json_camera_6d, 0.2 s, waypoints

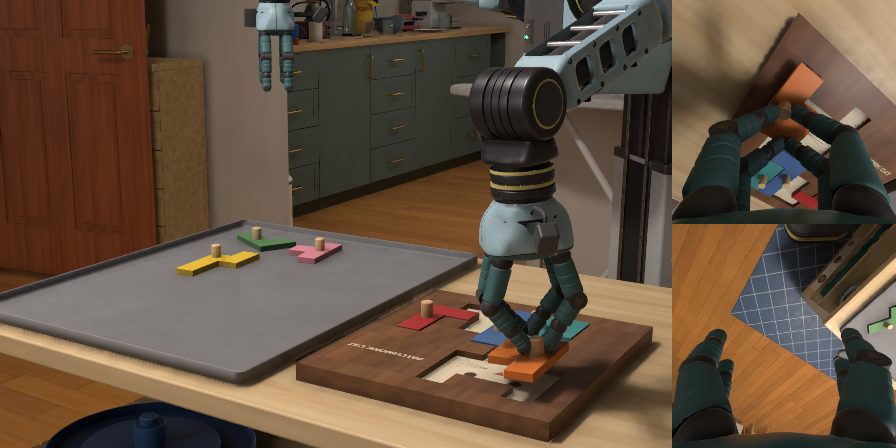R -106 -254 1788, 0 97 24, 11 24 -97, 112, tips 19 -66 131, 19 66 131, -19 66 131, -19 -66 131. L 188 104 976, 10 97 23, -99 11 -3, 7, tips 19 12 130, 19 -11 131, -19 -4 128, -19 5 128. Base. Camera 1188, -1 -97 -23
{"right": {"position": [-0.106, -0.254, 1.788], "rotation": [0.994, -0.025, 0.107, 0.110, 0.237, -0.965], "gripper": 0.112, "thumb": [0.019, -0.066, 0.131], "index": [0.019, 0.066, 0.131], "middle": [-0.019, 0.066, 0.131], "ring": [-0.019, -0.066, 0.131]}, "left": {"position": [0.188, 0.104, 0.976], "rotation": [0.052, 0.224, -0.973, -0.993, 0.111, -0.028], "gripper": 0.007, "thumb": [0.019, 0.012, 0.130], "index": [0.019, -0.011, 0.131], "middle": [-0.019, -0.004, 0.128], "ring": [-0.019, 0.005, 0.128]}, "base": [0.000, 0.000, 0.000]}

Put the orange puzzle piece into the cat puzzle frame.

{"right": {"position": [-0.106, -0.254, 1.788], "rotation": [0.994, -0.025, 0.107, 0.110, 0.236, -0.965], "gripper": 0.112, "thumb": [0.019, -0.066, 0.131], "index": [0.019, 0.066, 0.131], "middle": [-0.019, 0.066, 0.131], "ring": [-0.019, -0.066, 0.131]}, "left": {"position": [0.188, 0.113, 0.979], "rotation": [0.053, 0.223, -0.973, -0.993, 0.111, -0.028], "gripper": 0.000, "thumb": [0.019, -0.010, 0.118], "index": [0.019, 0.024, 0.107], "middle": [-0.019, 0.022, 0.109], "ring": [-0.019, -0.021, 0.110]}, "base": [0.000, 0.000, 0.000]}
